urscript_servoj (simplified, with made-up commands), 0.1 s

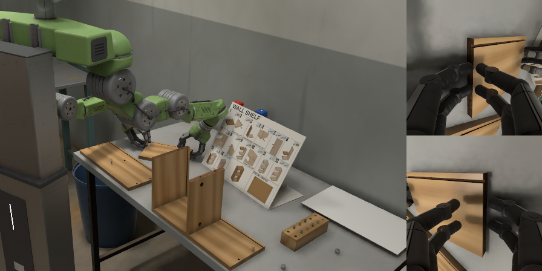R joints 10 41 32 5 62 -108 102, 626 -171 29, -9 49 -87, 14 -86 -50, 39, tips 18 -28 147, 18 28 147, -18 28 147, -18 -28 147. L joints 0 4 58 24 71 -96 124, 592 30 30, 12 -66 -74, 13 -73 67, 3, tips 18 9 147, 18 -9 146, -18 -9 147, -18 9 146. Torso joints 664. Base. Camera -932 -1029 909, 82 41 -41, 47 -88 5
right: servoj([0.1679, 0.7209, 0.5535, 0.0856, 1.0898, -1.8853, 1.7788])
right: rq_move(176)
right: set_thumb([0.018, -0.028, 0.147])
right: set_index([0.018, 0.028, 0.147])
right: set_middle([-0.018, 0.028, 0.147])
right: set_ring([-0.018, -0.028, 0.147])
left: servoj([-0.0041, 0.0672, 1.0164, 0.4197, 1.2392, -1.6727, 2.1651])
left: rq_move(249)
left: set_thumb([0.018, 0.009, 0.147])
left: set_index([0.018, -0.009, 0.146])
left: set_middle([-0.018, -0.009, 0.147])
left: set_ring([-0.018, 0.009, 0.146])
set_torso([0.664])
set_base([0.000, 0.000, 0.0000])

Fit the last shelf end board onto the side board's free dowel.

right: servoj([0.1597, 0.7147, 0.5581, 0.0863, 1.0872, -1.8774, 1.7819])
right: rq_move(175)
right: set_ring([-0.018, -0.028, 0.146])
left: servoj([-0.0137, 0.0730, 1.0095, 0.4181, 1.2331, -1.6601, 2.1655])
left: rq_move(250)
left: set_ring([-0.018, 0.009, 0.147])
